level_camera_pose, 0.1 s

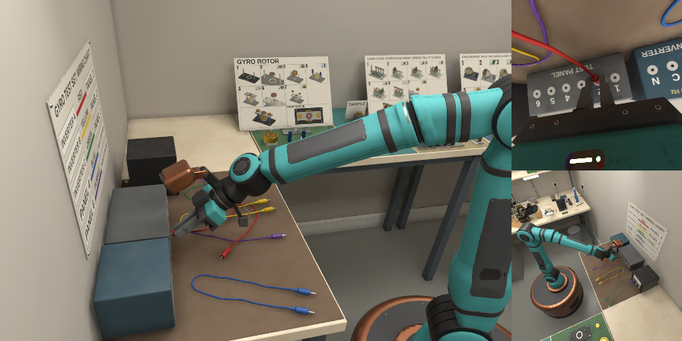R -161 601 709, -76 62 -19, 24 -1 -97, 12. Base. Camera 663, 2 51 86, 100 -4 0
R460650427424562481524499403012 B500500500

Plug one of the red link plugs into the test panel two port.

R457650427424562481524500403000
